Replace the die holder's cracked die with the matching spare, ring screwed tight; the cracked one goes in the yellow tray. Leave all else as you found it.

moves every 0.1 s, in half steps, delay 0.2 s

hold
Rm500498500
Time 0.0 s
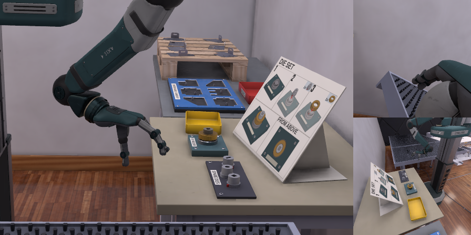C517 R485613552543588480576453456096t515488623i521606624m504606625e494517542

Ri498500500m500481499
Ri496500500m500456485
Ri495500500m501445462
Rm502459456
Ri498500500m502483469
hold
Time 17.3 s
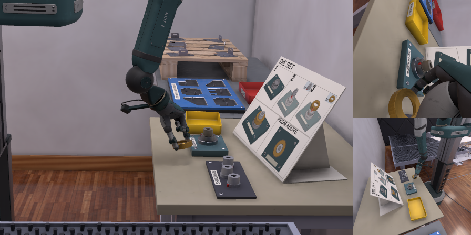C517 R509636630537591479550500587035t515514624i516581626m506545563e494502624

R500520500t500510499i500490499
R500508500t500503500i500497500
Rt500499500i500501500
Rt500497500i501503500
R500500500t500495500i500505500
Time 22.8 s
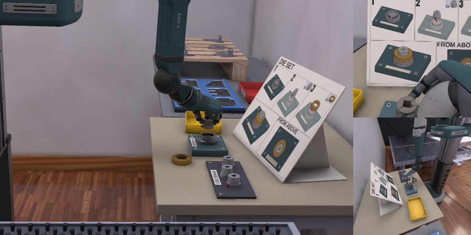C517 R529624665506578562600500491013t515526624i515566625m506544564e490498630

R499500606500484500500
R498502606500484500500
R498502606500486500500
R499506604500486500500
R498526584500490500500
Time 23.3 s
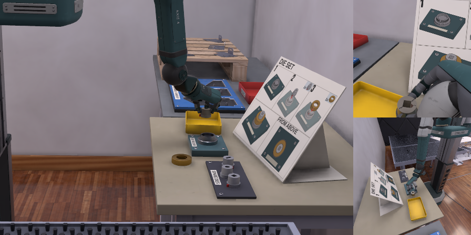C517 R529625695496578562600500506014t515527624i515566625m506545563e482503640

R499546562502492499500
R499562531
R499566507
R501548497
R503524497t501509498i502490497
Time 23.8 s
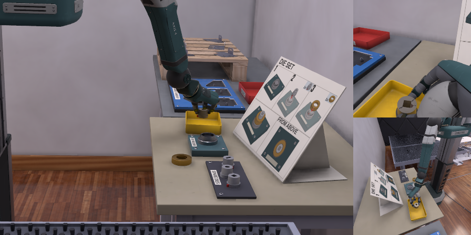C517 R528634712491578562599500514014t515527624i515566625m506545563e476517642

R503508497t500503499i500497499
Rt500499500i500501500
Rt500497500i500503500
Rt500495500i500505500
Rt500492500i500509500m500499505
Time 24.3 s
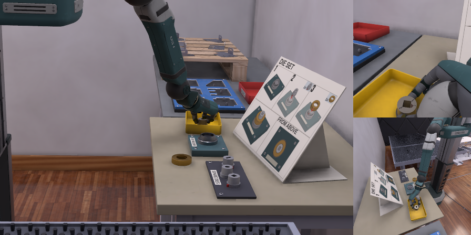C517 R528641712492578562599500514016t515525624i515567625m506545563e475526640

Rt500494500i500507500m500498507
Rt500497500m500498507
Rm500500506
Rm500501504
Rm500501503
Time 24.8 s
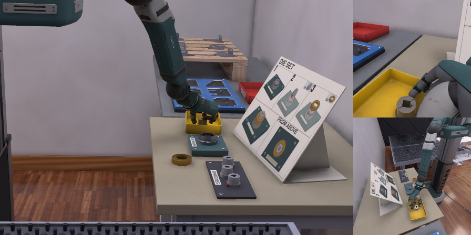C517 R528641712492578562599500514026t515518624i515576625m506542569e475526640

hold
hold
R499478498t500496500i500504500
R499456498
R500436496498500501500
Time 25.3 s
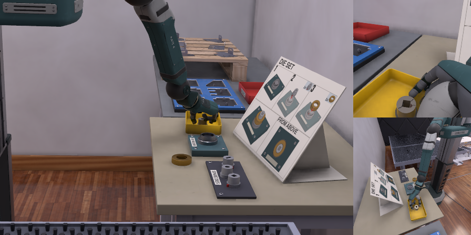C517 R528639712492578562599500514028t515517624i515577625m506543574e475524641

R500428485495498498500t500501500i500499500
R502440451488494492500t501506500i501495500
R503464415481492487500t500504500i500496500
R506482396477490484500t500504500i500496500
R505492390475488483500t500499500i500499500
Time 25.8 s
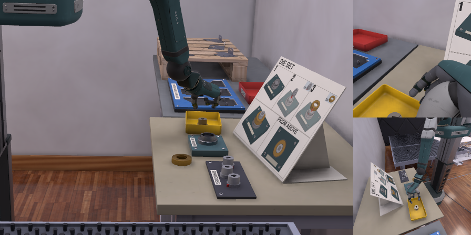C517 R529624701494583555598495517027t515518624i515576625m506543574e481502641

R504496388473488484500t500499500
R506496387471490485500i500501500
R507496385472490486500
R507498385472490486500
R507498385473492488500
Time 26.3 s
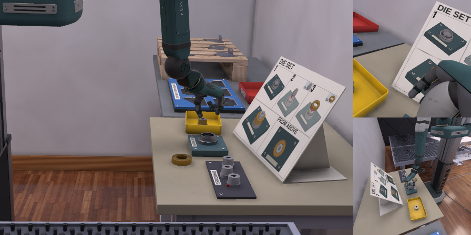C517 R531623670504594533595486529027t515518624i515575625m506543574e490492631

R505498386471492489500
R508496387472492491500
R508496387472494491500
R507498385473494493500
R509498384471494493500
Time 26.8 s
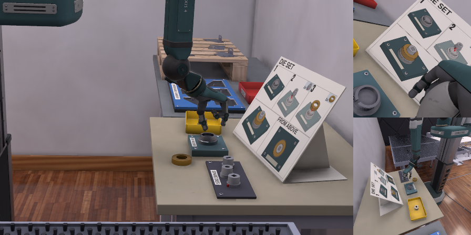C517 R533622638512599508591485540027t515518624i515575625m506543574e497486617

R509498384472494495500
R509498384471496498500
R509498384471496498500
R508498387473496499500
R507498403476496500500
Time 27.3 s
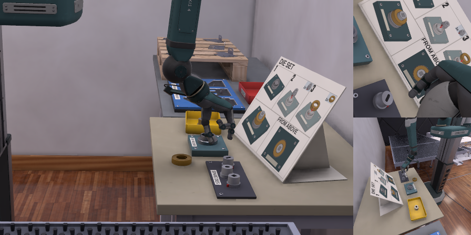C517 R535621607517597483588493547027t515518624i515575625m506543574e503483599

R505498423481498502500
R504500454
R501500482496500500500
R500500496
hold
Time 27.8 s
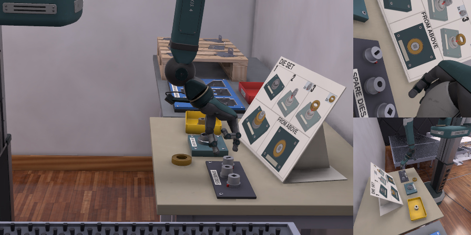C517 R536621590517594470587500550027t515518624i515575625m506543574e505482589

R502502499
R508518499
R514536498499500498500
R520552495497498499500
R522560495497498499500
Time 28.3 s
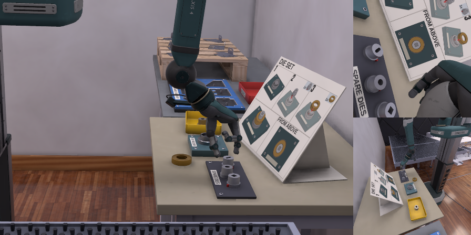C517 R537624590517594470587500550027t515518624i515575625m506543574e505484588

R516554493499500498500
R509540491499502498500
R506528493
R504522494500502500500
R502512495
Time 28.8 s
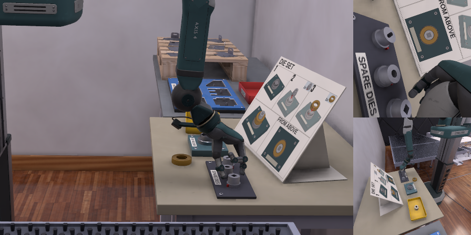C517 R542637588518593468587500550027t515518624i515575625m506543574e506498587

R501504497
hold
Rt500511500i500489500
Rt500503500i500497500
Rt501507499i501493499m500500498
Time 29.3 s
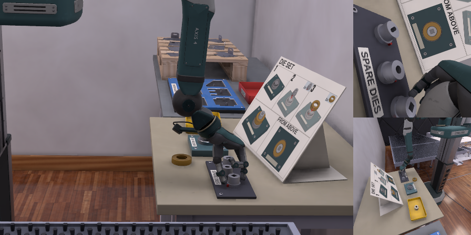C517 R542639587518593468587500549026t515518624i515575625m506543574e506501586

Rt500503500i500495500m500500501
Ri500496500
Rt500498501i500502501
R500500500t500501500i500498499m500500499
Rt500506499i500493498m500500497
Rt501510498i501489498
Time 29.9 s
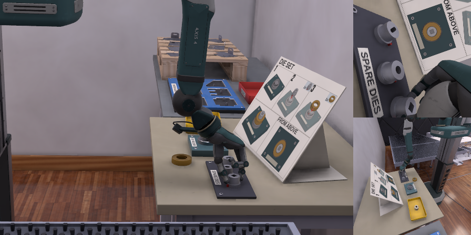C517 R542639587518593468587500549017t515524624i516568626m506543574e506501586

Ri501491498m500500497
Rm500500497
Rm500500497
Rm500500497
Rm500500497
hold
R500500500505506502500t500509498m500500497
R502500499511516506500
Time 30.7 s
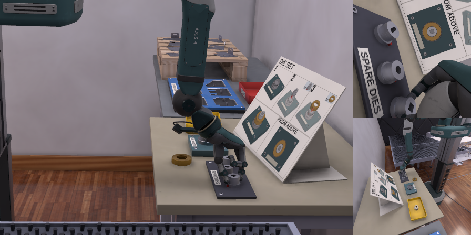C517 R542639587518593468587500549014t515526624i515566625m507544567e506501586

R503500497521528508500
R504498494531542510500m500501498
R504498494535548510500
R501500493536552508500
R499500494537552505500
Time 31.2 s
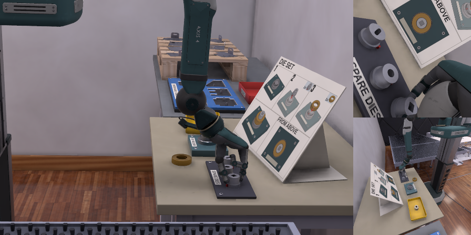C517 R542639587505599484597499526014t514526624i515566625m507544564e506499584

R499500494538552501500
R499502492538552496500
R496502491538552492500
R494502492538550487500
R495504494538548483500t503508498
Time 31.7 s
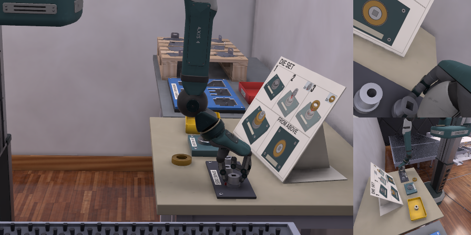C517 R542639587503599514598500481014t514526624i515566625m507545563e506500581

R493504494539544480500
R491506495539542476500
R494506496538536472500
R494504496532528473500
R497500497520516482500
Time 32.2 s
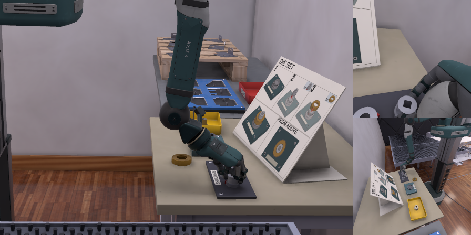C517 R542640586535583544578500438014t516526624i515566625m507545563e505512578

R497490499
R500470500496498502500
R503444501489490509500
R503434516486484513500
R496446544487480510500t500509498
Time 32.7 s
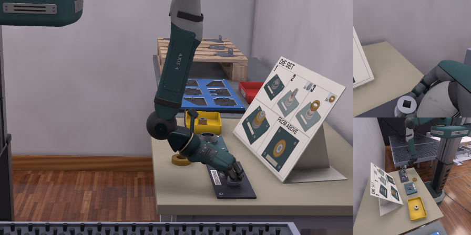C517 R541635586546575548573500432014t516526624i515566625m507545563e505508578

R490466570492476506500
R488484591497476503500
R485496599499476503500
R485498599500476500500
R486498601502476499500
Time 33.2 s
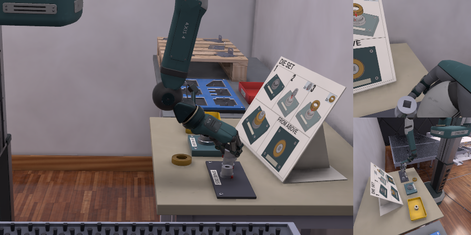C517 R539626602531581549585500447014t515526624i515566625m507545563e505497592

R484498601500476500500
R484498600500476500500
R484498600500476500500
R484498601502478499500
R483498602503478501500
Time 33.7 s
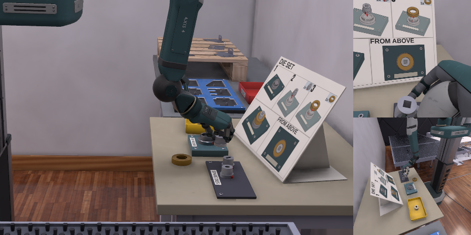C517 R535625626520582554594500466014t515526624i515566625m507545563e502497606

R482498600501478502500
R484496600500478500500
R487502578500484500500
R491512544500492500500
R494516516
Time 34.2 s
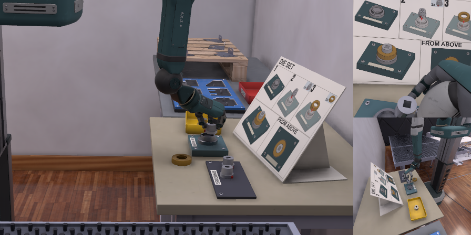C517 R531625653508581557599500486014t515526624i515566625m507545563e495496623

hold
R498500501500500500500
hold
hold
R501502497502502499500
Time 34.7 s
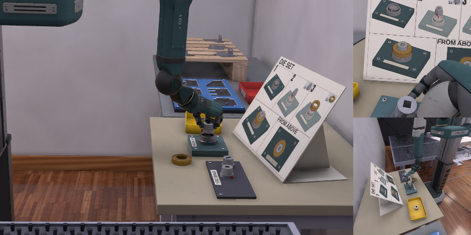C517 R529628659506581558599500490014t515526624i515566625m507545563e493499626

R501506497504502498500
R499510498504502498500
R499512498504502500500
R501512497
R501512497
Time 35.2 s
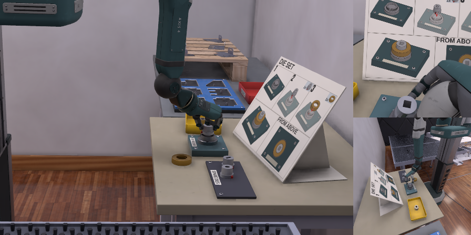C517 R529629659507580560599500488014t515526624i515566625m507545563e493501626

R499508498500500500500
R499508498
Rt499507499i501491498
hold
R500504500
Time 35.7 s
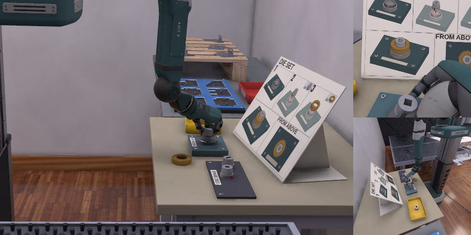C517 R530632658508580560599500488014t516527624i515567625m507545563e493504625

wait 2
R500500500
R500496500
R501496497
R503494497
hold
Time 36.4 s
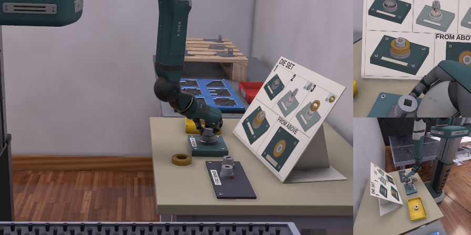C517 R529631658507580560599500488014t516527624i515567625m507545563e493503626

hold
hold
R500502500
R498506501
R499508503
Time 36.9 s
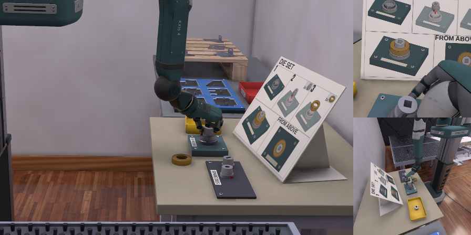C517 R530631658508580560599500488014t515526624i515566625m507544563e493503625

R499506503
hold
hold
R498502501
R499504503t500506499i501493499
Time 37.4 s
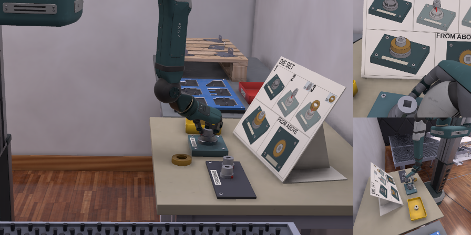C517 R530632659507580560599500488014t514526624i515566625m507544563e493504626

Rt500502500i500498500
R500504500t500499500i500501500
Rt500496500i500503499
Rt500494500i500504499
Rt500490500i500508500m500499505
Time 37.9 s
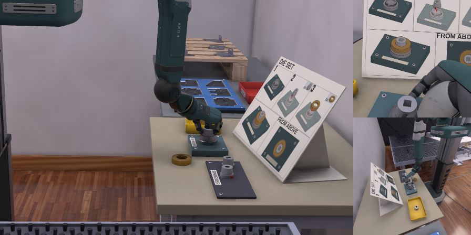C517 R530632659507580560599500488015t514526624i515568626m507544563e493504626

Rt501494500i500506500m500500506
Rm500500507
R500498500t501496500i501505500m499500506
R500482500t500493500i500508500m499499505
R497466497m500500503
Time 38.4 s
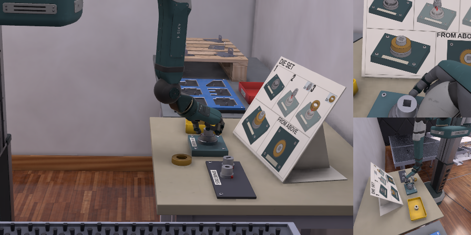C517 R529633659507580560599500488027t515518624i515575625m507544569e493505626

R486460478t500496500
R469464457496502500500t500495500i500504500
R456482436496504500500t500490500i500509500
R448502423494506501500
R441510417495508502500
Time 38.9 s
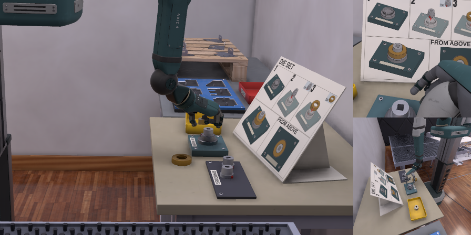C517 R525624652508581558599499487040t515509624i515585625m506544574e495496623

R440512415495508502500
R441512413492508501500
R442510416494510501500
R451510430495510502500
R463508447496508502500
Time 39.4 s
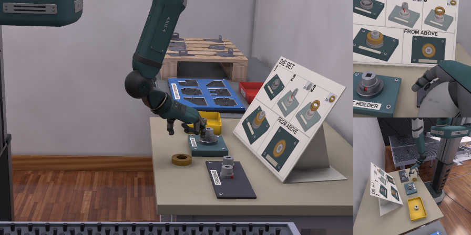C517 R511626631511584553598500480051t515501624i515592625m506544574e498499616

R480504470
R495500489
hold
R500500500500500500500
R501504502t500501500i500497500
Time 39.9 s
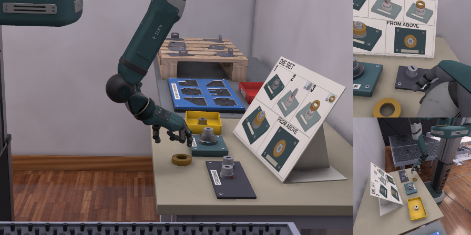C517 R503628619514585550597500474051t515501624i515592625m506544574e501504610

R508516507500498500500t501506501i501493501
R516530517498496501500t500501500i500498500
R525544526498494501500t500502500
R527550532500494500500i500502500
R519544529500494500500
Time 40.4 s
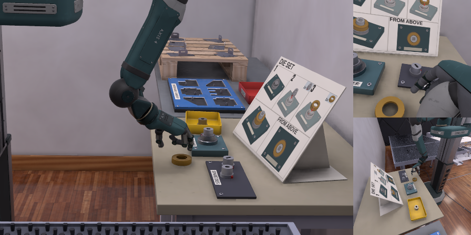C517 R506634623512586550597500477047t515504625i515588625m506544574e500508611

R512534521500496500500
R507526515500496500500
R502520510
R501510506
hold
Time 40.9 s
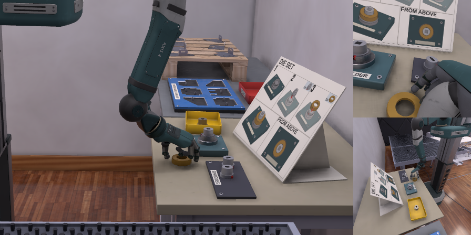C517 R509643628510586551598500481047t515505624i515589625m506544574e497514614

hold
Rt500505500i500494500
Rt500511500i500488500
Rt500511500i500489500
Rt500501500i500499500
Rt500503500i500496500m500500499
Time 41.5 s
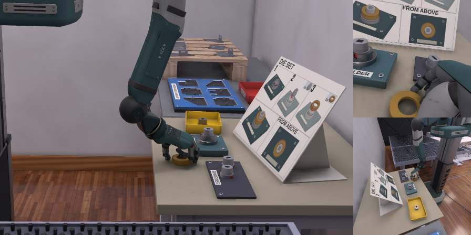C517 R509644629510586551598500481040t515509625i515583626m506544574e497515614

Rt501509499i501491499m500500497
Rt500511499i501489499
Rt500514498i501486498m500500497
Ri501486498m500500497
Rm500500497
Rm500500497
R500498500
R500482500t501514499m500500497
R500460500
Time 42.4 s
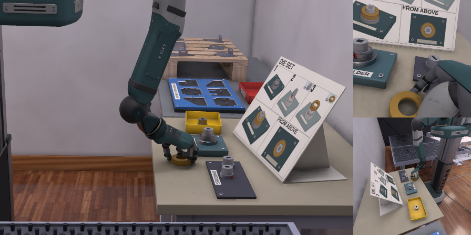C517 R509644629510586551598500481034t515513624i515580625m507544567e497515614

R500442500m500500497
R501430502
R508428512500498500500
R519436527500496500500m500501499
R535460552500492500500
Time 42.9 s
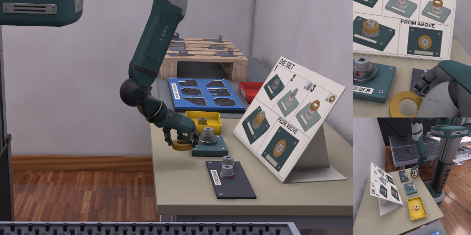C517 R510628630509586551598500482034t515512624i515580625m507544564e499500615

R549482574500488500500
R558494584500488500500
R558496584500488500500
R554498581500490500500
R549502574500492500500
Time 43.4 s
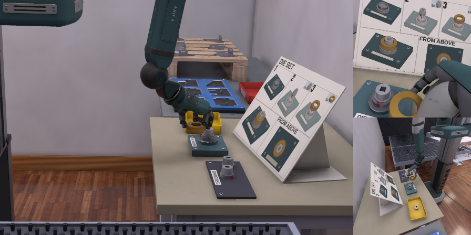C517 R523623648504586551600500492035t515512624i515580625m507545563e495492623

R530510548500494500500
R512516517
R502510499
R498504496
hold
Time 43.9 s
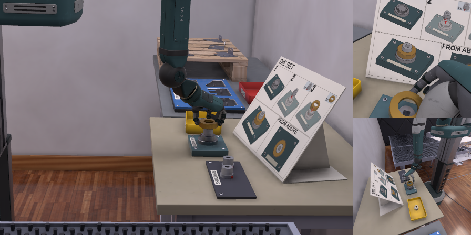C517 R529626659502586551600500496035t515513624i515580625m507545563e493494626

hold
R500502500
R502508499
R503512501
R501514502
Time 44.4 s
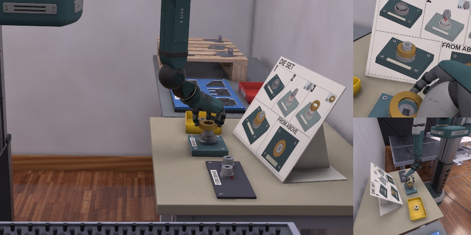C517 R529627659502586551600500496035t515513624i515580625m507545563e493495626

R500516500
R499514498
R499514498
R499516498
R500514500
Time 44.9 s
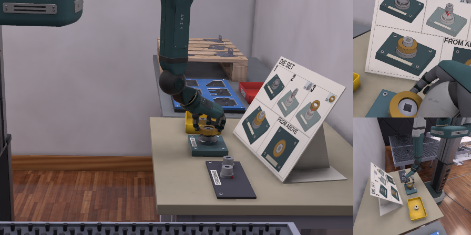C517 R530631659502586551600500496035t515513624i515580625m507545563e493499626

R500510500502502499500
R498506496514510498500
R498504495527520497500
R497504493533522496500
R497506493532520494500t501511499i500490499
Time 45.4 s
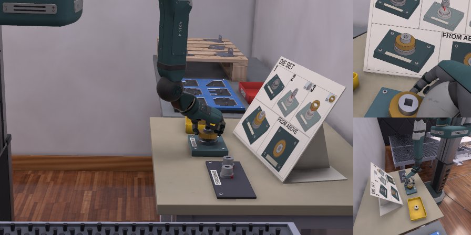C517 R530634659507580560599500488035t515512624i515579625m507545563e493506626

R498504495522512495500t500504500i500497500
R498502496508504499500t500499500i500501500
Rt499497500i500503500
Rt499495500i500504500
Rt500489500i500512500m500499505
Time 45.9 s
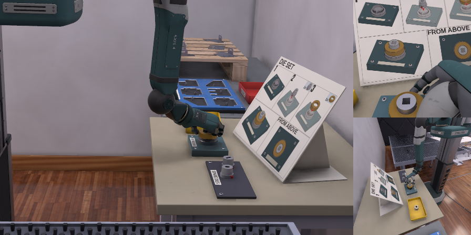C517 R529634659515569571598500479037t515511625i515581625m507545563e492512625

Rt500492500i500509500m500498507
Rm500498508
Rm500500506
Rm500501504
hold
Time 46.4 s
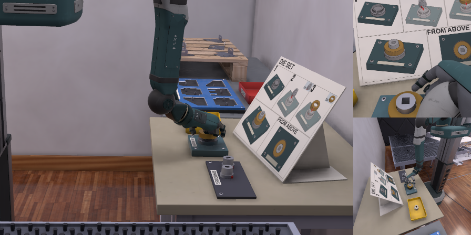C517 R529634659515569571598500479051t515502625i515592625m507543571e492512625

hold
R516494521470478492500m500500501
R532488542441452485500
R538488551431442483500
R539492548432438485500
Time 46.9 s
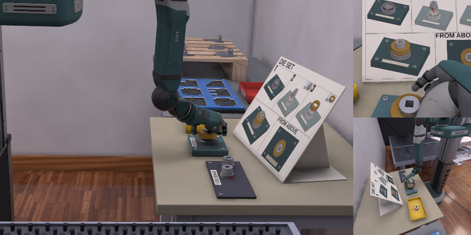C517 R532633661511579561599493491052t515501625i515592625m507544574e492510626

R540496545434436484500t500505500
R541500538441436485500t495509501
R536502512458456490500t491510501
R529504482477480497500t484507501
R511504462491496500500t482499500
